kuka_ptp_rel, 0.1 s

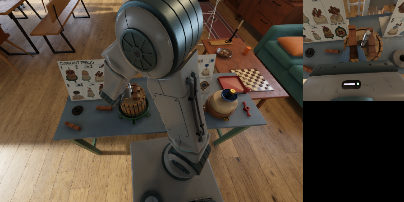R joints -44 17 3 135 89 -30 134, 438 240 259, 64 -4 -77, -7 -100 0, 24. Torso joints 540. Base. Head -8 57. Camera -7 140 818, 54 -8 -84, -15 -99 0

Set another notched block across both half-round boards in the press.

PTP_REL {A1 0.34, A2 0.27, A3 -0.30, A4 0.50, A5 -1.84, A6 0.34, A7 1.53}
GRIP(0.0)
